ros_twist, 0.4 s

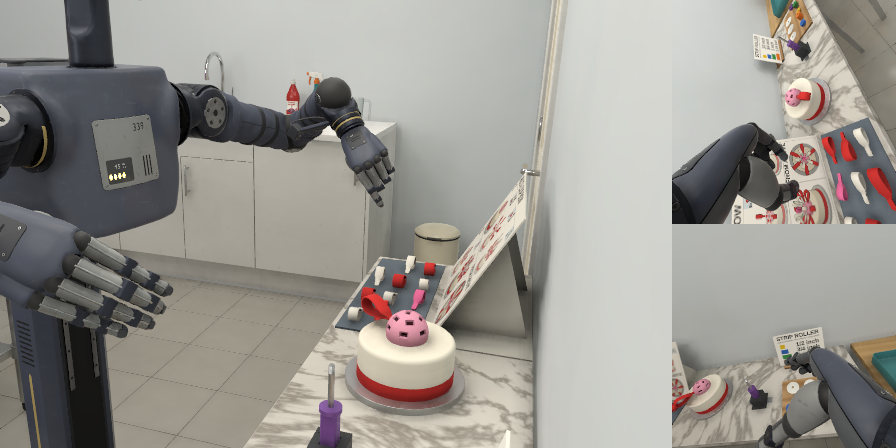R 480 -342 321, 7 76 -64, 100 -9 0, 96, tips 15 -12 123, 21 106 124, 4 106 125, -13 107 122, -28 104 102. L 428 340 253, 32 35 -88, -62 78 8, 18, tips 15 -24 124, 16 -70 126, 6 -43 74, -10 -40 66, -22 -39 59. Base. Camera 928 -715 545, -47 84 -29, 87 49 2

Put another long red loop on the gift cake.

right_twist: {linear: {x: 0.000, y: 0.000, z: 0.000}, angular: {x: 0.00, y: 0.00, z: 0.00}}
right_gripper: {position: 0.096}
right_thumb: {thumb_x: 0.000, thumb_y: 0.000, thumb_z: 0.000}
right_index: {index_x: 0.000, index_y: 0.000, index_z: 0.000}
right_middle: {middle_x: 0.000, middle_y: 0.000, middle_z: 0.000}
right_ring: {ring_x: 0.000, ring_y: 0.000, ring_z: 0.000}
right_little: {little_x: 0.000, little_y: 0.000, little_z: 0.000}
left_twist: {linear: {x: -0.017, y: 0.204, z: -0.113}, angular: {x: 0.07, y: 0.02, z: 1.09}}
left_gripper: {position: 0.017}
left_thumb: {thumb_x: 0.000, thumb_y: 0.000, thumb_z: 0.000}
left_index: {index_x: 0.000, index_y: 0.000, index_z: 0.000}
left_middle: {middle_x: 0.000, middle_y: 0.000, middle_z: 0.000}
left_ring: {ring_x: 0.000, ring_y: 0.000, ring_z: 0.000}
left_little: {little_x: 0.000, little_y: 0.000, little_z: 0.000}
cmd_vel: {linear: {x: 0.000, y: 0.000}, angular: {z: 0.000}}
